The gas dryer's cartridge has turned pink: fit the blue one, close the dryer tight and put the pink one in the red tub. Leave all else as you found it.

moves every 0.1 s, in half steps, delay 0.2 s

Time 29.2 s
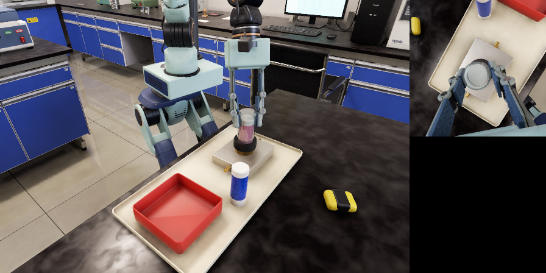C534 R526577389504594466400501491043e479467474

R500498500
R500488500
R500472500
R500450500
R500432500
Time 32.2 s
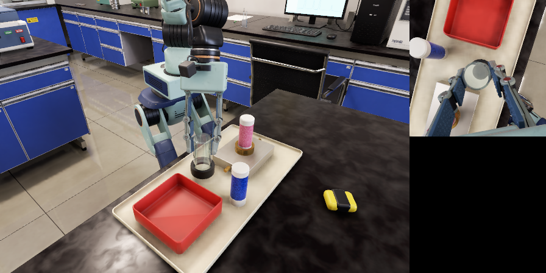C534 R499585372495594466401500515043e472473463

R500520500500500500524
hold
R500504500
hold
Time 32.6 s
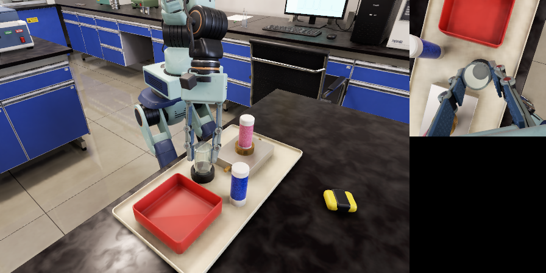C534 R499590372495594466401500515045e473474460

hold
hold
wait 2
R500488500500500500503
R499474502
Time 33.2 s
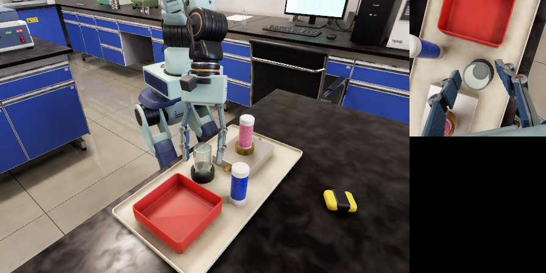C534 R499591372495594466401500515067e473474460

R501452503
R505434503500498500500
R518420513500496500500
R533420526500492500500
